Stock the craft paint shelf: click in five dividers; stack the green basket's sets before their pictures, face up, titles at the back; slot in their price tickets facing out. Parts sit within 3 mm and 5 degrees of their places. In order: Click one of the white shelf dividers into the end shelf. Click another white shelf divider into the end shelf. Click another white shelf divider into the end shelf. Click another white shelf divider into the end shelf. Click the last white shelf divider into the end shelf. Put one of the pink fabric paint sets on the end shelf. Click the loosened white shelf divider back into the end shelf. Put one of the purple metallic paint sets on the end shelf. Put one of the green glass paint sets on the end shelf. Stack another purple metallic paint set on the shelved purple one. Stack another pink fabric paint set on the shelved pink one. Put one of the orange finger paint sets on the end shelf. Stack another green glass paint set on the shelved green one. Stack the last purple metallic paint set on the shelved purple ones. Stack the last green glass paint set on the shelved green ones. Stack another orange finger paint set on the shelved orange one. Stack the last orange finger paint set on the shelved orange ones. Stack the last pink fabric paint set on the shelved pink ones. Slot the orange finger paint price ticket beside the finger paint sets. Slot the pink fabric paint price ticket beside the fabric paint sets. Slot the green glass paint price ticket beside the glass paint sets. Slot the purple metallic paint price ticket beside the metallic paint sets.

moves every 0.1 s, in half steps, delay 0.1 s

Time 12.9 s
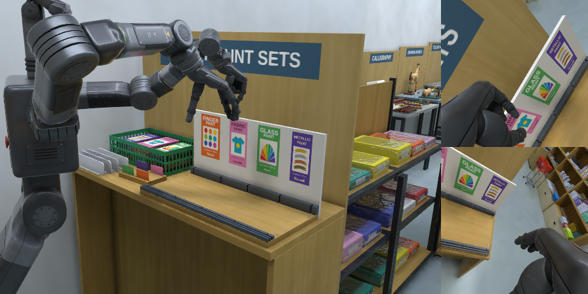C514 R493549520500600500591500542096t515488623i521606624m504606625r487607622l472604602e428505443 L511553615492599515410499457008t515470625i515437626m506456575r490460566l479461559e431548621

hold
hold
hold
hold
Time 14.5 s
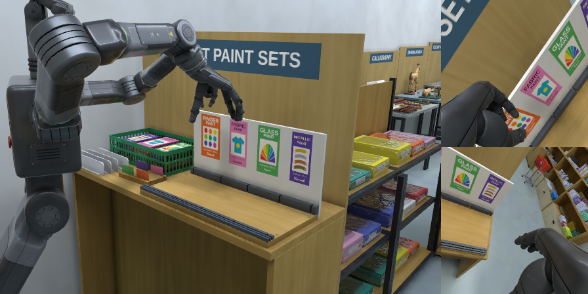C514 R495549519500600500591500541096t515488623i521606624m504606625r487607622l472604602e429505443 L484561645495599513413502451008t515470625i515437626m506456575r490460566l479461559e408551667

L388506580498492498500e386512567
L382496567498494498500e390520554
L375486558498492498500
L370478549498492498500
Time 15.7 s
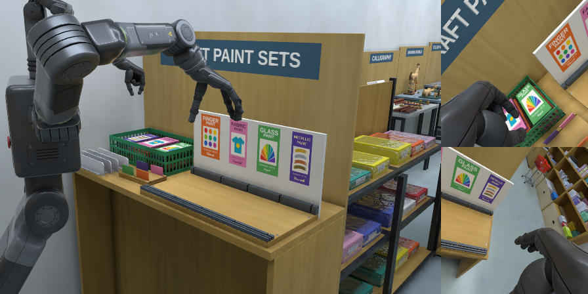C514 R494549519500600500591500541096t515488623i521606624m504606625r487607622l472604602e429505443 L410555678501600509422506438008t515470625i515437626m506456575r490460566l479461559e327548684

L397544548500492498500e337470389
L408570552499494496500e368486385
L418588551499494496500e397500393
L422598554499494496500
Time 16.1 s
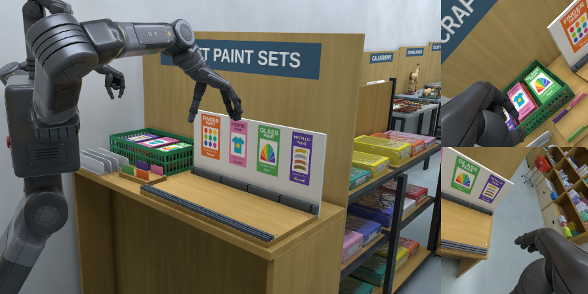C514 R494548519500600500591500541096t515488623i521606624m504606625r487607622l472604602e429505443 L389563687502600509425508434008t515470625i515437626m506456575r490460566l479461559e295541663

L424598552499494496500
L422598554500494498500
L420602554500494498500
L420600552500494498500e473520450
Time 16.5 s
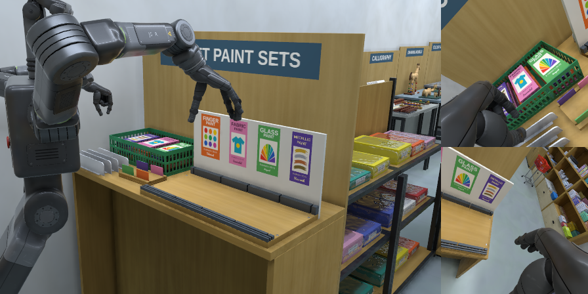C514 R494549519500600500591500541096t515488623i521606624m504606625r487607622l472604602e430505443 L373583698505600508428509431008t515470625i515437626m506456575r490460566l479461559e282543646

L423600550501494496500e483526463
L431600547e485524474
L438600542500496498500e492526485
L456596530e498526498
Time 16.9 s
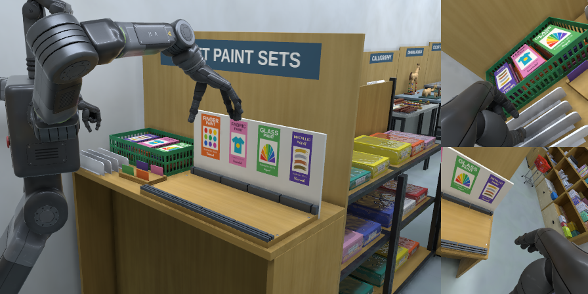C514 R494549519500600500591500541096t515488623i521606624m504606625r487607622l472604602e430504443 L357603708507599508430511429008t515470625i515437626m506456575r490460566l479461559e278547638

L471594518500498500500e503528506
L489582509500498500500e504524513
Re498504498 L498568502e507524511
L502550500e505518509
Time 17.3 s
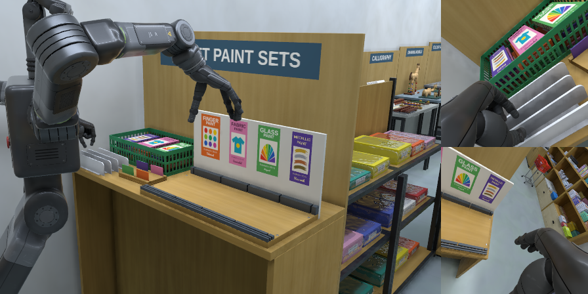C514 R494549519500600500591500541096t515488623i521606624m504606625r487607622l472604602e430505443 L350622712507599508432511428008t515470625i515437626m506456575r490460566l479461559e278552639

L504530499e503516505
L504514499
hold
L502498500
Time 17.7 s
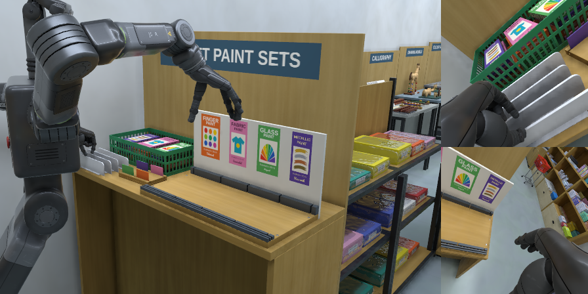C514 R494549519500600500591500541096t515488623i521606624m504606625r487607622l472604602e430505443 L350630712507599508432511428008t515470625i515437626m506456575r490460566l479461559e279556641

hold
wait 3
L506498499
hold
L506498499
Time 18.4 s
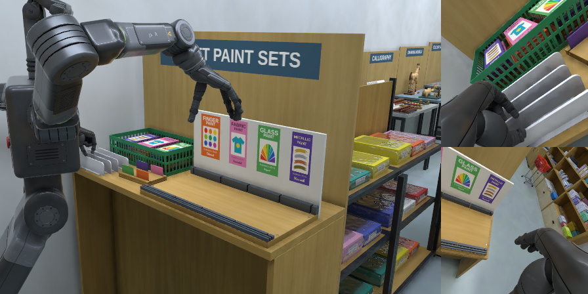C514 R494548519500600500591500541096t515488623i521606624m504606625r487607622l472604602e430505443 L351630712507599508432511428008t515470625i515437626m506456575r490460566l479461559e279556641

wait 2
L502500500
L500502500
L496508497
L492518497
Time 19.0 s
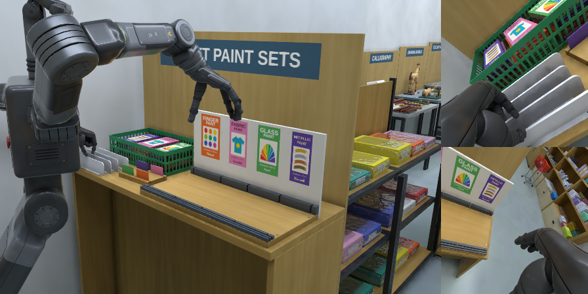C514 R494549519500600500591500541096t515488623i521606624m504606625r487607622l472604602e430505443 L351630712507599508432511428008t515470625i515437626m506456575r490460566l479461559e279556641

L492526497
L494530497
L498532498
L502524498
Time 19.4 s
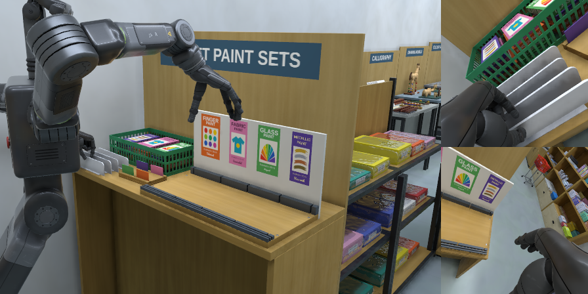C514 R494548519500600500591500541096t515488623i521606624m504606625r487607622l472604602e430505443 L349635712507599508432511428008t515470625i515437626m506456575r490460566l479461559e279557641

L502516500
hold
hold
hold
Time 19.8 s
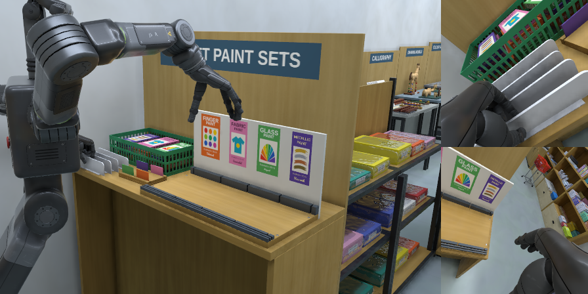C514 R494548519500600500591500541096t515488623i521606624m504606625r487607622l472604602e430505443 L349639712507599508432511428008t515470625i515437626m506456575r490460566l479461559e280558642

Lt500493500i501505500
hold
Lt500493500i501506500
Lt500494500i500506500
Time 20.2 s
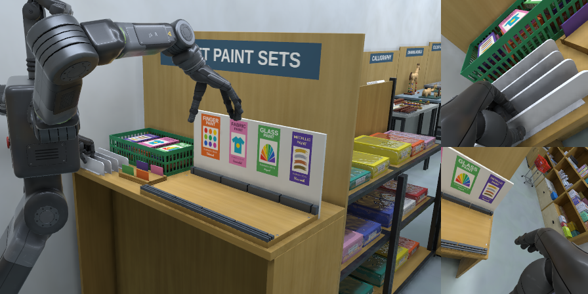C514 R494549519500600500591500541096t515488623i521606624m504606625r487607622l472604602e430505443 L349639712507599508432511428002t515465625i516440626m506456575r490460566l479461559e280558642

Lt500494500i500505500
Lt500494500i501506500
Lt500493498i501506498m500500499r500500499
Lt501485494i502514494m500500497r500500497l500499498
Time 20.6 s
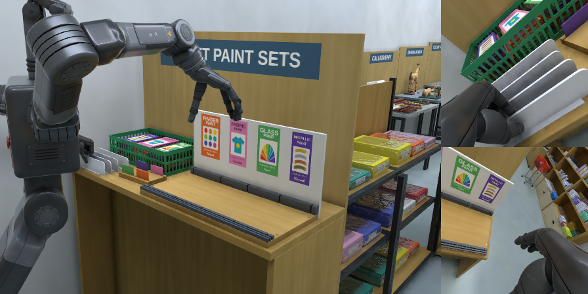C514 R494549519500600500591500541096t515488623i521606624m504606625r487607622l472604602e430505443 L349639712507599508432511428000t515461625i516444626m506456575r490460566l479461559e280558642

Lt503478489i504522489l501500497
Lt503477489i504522489m500500497r500500497l501500497
L504496501t503476490i504523490m500500497r500500497l501500498
L504494501i504522490m500500497r500500497l500500498
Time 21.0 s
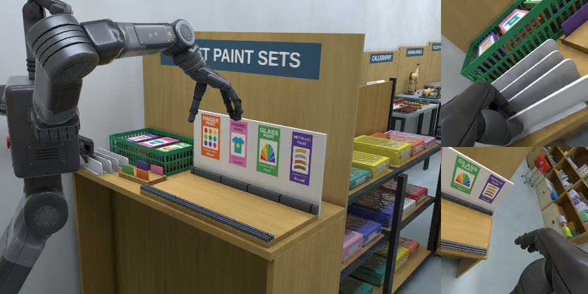C514 R494549519500600500591500541096t515488623i521606624m504606625r487607622l472604602e430505443 L349639712507599508432511428000t515459624i517447625m506456572r490460563l479461557e280559642

L504488499t503477490m500500497r500500497l500500498
L502482498m500500497r500500497l500500498
L502474500e495492491
L502470500m500500497r500499497l500499498
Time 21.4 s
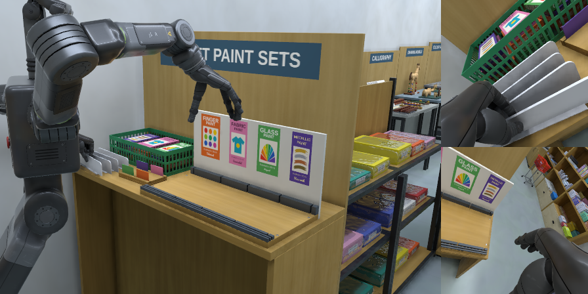C514 R494549519500600500591500541096t515488623i521606624m504606625r487607622l472604602e430505443 L349637712507599508432511428000t515459624i516446626m506456568r491460560l479461554e279558641

L502472500
Lt504477490m500500497l500499498
Lr499499499
hold
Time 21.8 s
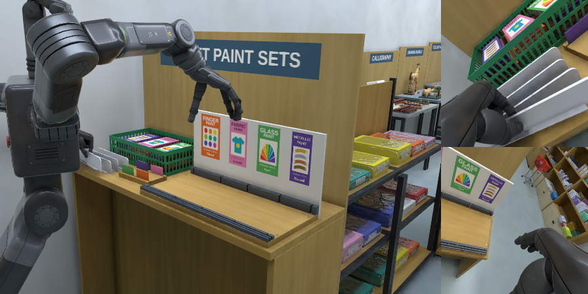C514 R494549519500600500591500541096t515488623i521606624m504606625r487607622l472604602e430505443 L349632712507599508432511428000t515459624i516446626m506456565r491459557l479460552e279556640

Lm500499499r499499499l500499499
L502496498
L502488498
L502474500r500498499
L502452500
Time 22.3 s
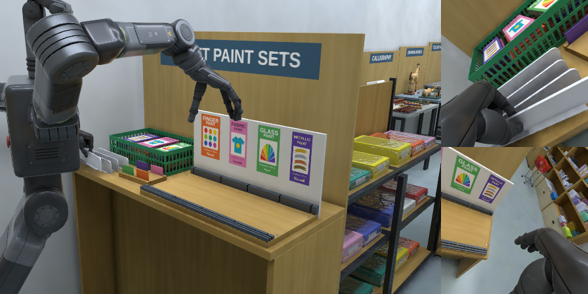C514 R494549519500600500591500541096t515488623i521606624m504606625r487607622l472604602e430505443 L349632712507599508432511428000t515459624i516446626m507455563r490459556l478458551e279555640

L504430499e490474485
Re498500500 L501412494500502500500e489468478
Re496500499 L497402490498508502500e489466474
L491396479497518504500e488466466
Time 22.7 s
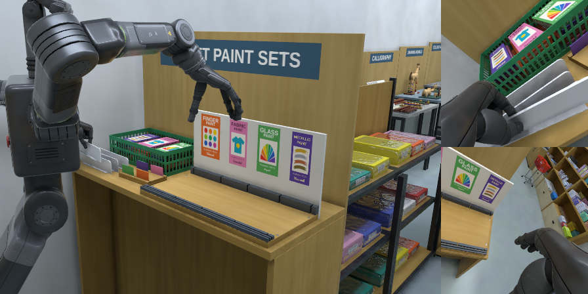C514 R494548519500600500591500541096t515488623i521606624m504606625r487607622l472604602e430504443 L349619711507599508432511428000t515459624i516446626m507455563r490457556l478458551e277550637

L486392466497528506500e486478458
L478392453497538510500e487488460
L473392444496544512500e487492460
L475400446496544512500
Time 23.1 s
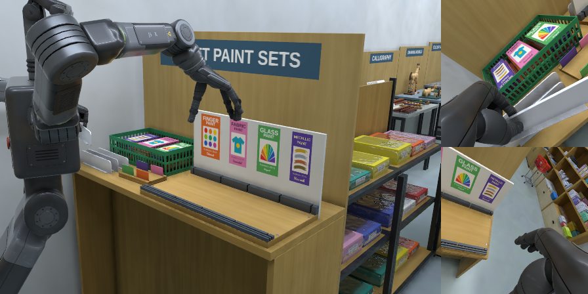C514 R494548519500600500591500541096t515488623i521606624m504606625r487607622l472604602e429505443 L345599705504600505420507440000t515459624i516446626m507455563r490457556l478458551e275545630

L478414451498540512500
L484436466499528508500
L489460478499518506500
L495482491
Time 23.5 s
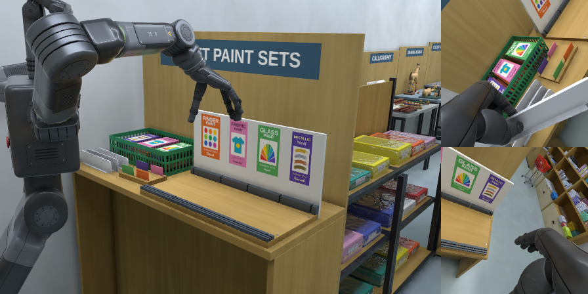C514 R494549519500600500591500541096t515488623i521606624m504606625r487607622l472604602e429504443 L340581695498600505407500463000t515459624i516446626m507455563r490457556l478458551e274543625

L500492498
hold
hold
Lt505477490
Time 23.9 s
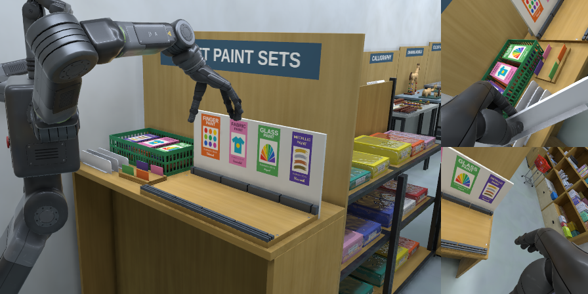C514 R494549519500600500591500541096t515488623i521606624m504606625r487607622l472604602e429504443 L339579694497600504406499467000t515459624i516446626m507455563r490457556l478458551e274542625

B501500497
B503499488
B505497474
B508496460
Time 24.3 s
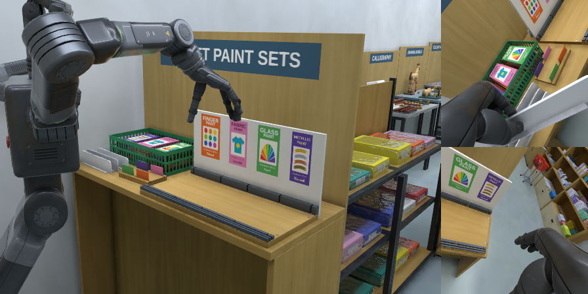C514 R494548516500600500592500539096t515488623i521606624m504606625r487607622l472604602e428504442 L343579695497600504405499469000t515459624i516446626m507455563r490457556l478458551e275542627

B511495449
L504498499 B513494439
B514493433
B516493427
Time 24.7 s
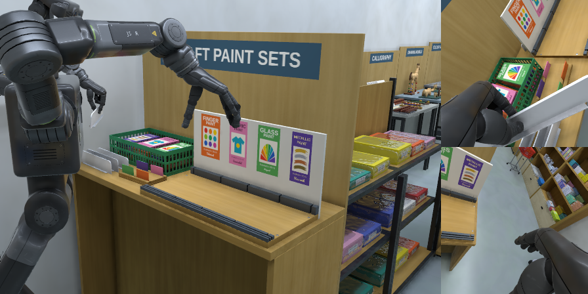C514 R492549497500600500597500524096t515488623i521606624m504606625r487607622l472604602e417504435 L372579698498600505401499485000t515459624i516446626m507455563r490457556l478458551e291542640

B516493424
B516492425
L502498498 B515492429
B514493433
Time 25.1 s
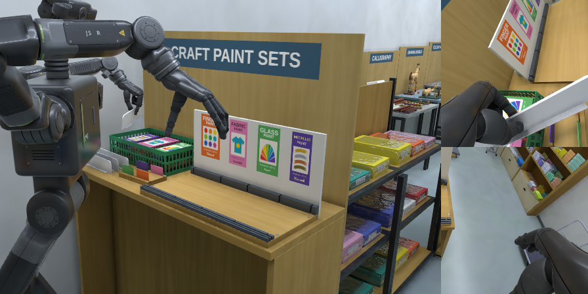C514 R484548472500600500600500501096t515488623i521606624m504606625r487607622l472604602e396504428 L412579694499600505400499507000t515459624i516446626m507455563r490457556l478458551e320542655

B512495441
B511495451
B508496463
B505498477
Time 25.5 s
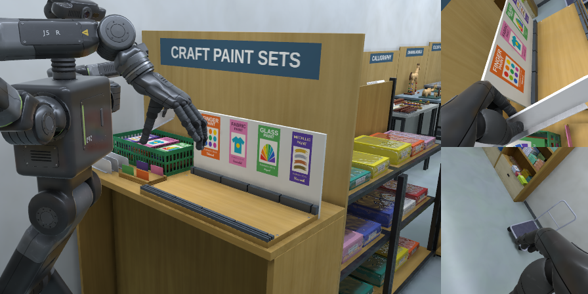C514 R474548454500600500599500485096t515488623i521606624m504606625r487607622l472604602e379505426 L440579685500600505403499524000t515459624i516446626m507455563r490457556l478458551e345542663

B502500489
hold
hold
hold
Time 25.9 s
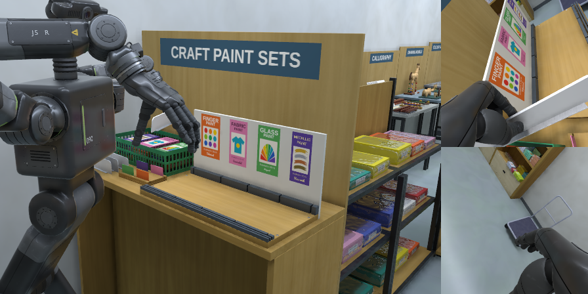C514 R472548451500600500598500481096t515488623i521606624m504606625r487607622l472604602e375505426 L445579683500600505404499527000t515459624i516446626m507455563r490457556l478458551e352542664

hold
hold
L504498486
L504500470500502500500
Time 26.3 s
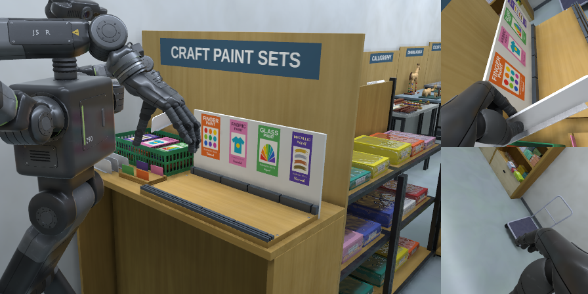C514 R472549451500600500598500482096t515488623i521606624m504606625r487607622l472604602e375504426 L445579683500600505404499527000t515459624i516446626m507455563r490457556l478458551e352542664

L506502444500506502500e493512495
L509506420502510502500e495510495
L512518409501516504500e498508500
L516536413501520504500e505504505
